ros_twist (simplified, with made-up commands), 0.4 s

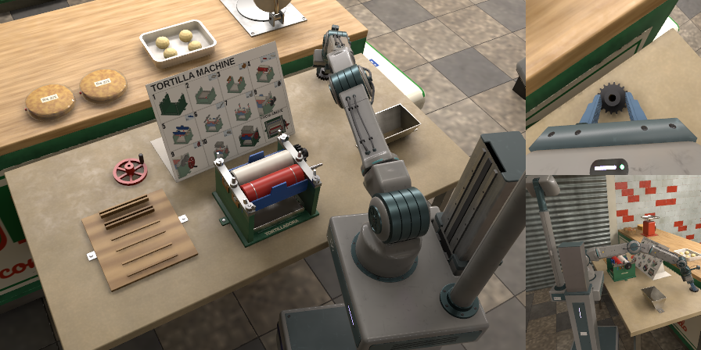R 13 -811 847, -8 -46 -88, -98 18 0, 44. Base. Camera 513 683 2103, -13 -63 -76, -99 15 4

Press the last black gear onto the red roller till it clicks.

twist: {linear: {x: -0.001, y: -0.001, z: -0.001}, angular: {x: 0.00, y: 0.01, z: 0.00}}
gripper: {position: 0.000}
cmd_vel: {linear: {x: 0.000, y: 0.000}, angular: {z: 0.000}}
